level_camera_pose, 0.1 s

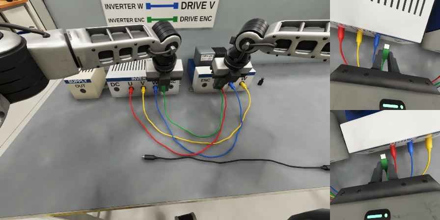R 208 310 436, -3 94 35, 100 0 8, 16. L -6 310 419, -3 94 35, 100 0 8, 16. Base. Head -11 46. Camera 387, 0 72 70, 100 0 0
R552577359497594535600500508016 L499577355497594535600500508016 B500500500 E500500

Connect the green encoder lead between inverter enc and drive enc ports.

R552578359497594535600500508000 L498577355497594535600500508000
